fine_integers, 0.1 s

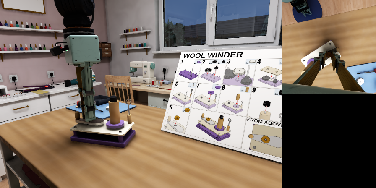R 617 148 84, 0 -1 -100, 49 87 0, 23. Base. Camera 207 -296 270, 84 49 -22, 50 -87 -4
61698,14813,8439,7909,30341,-65,2285,0,0,0

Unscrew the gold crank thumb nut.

61686,14794,8525,2392,31380,-34,28,-10,10,-5
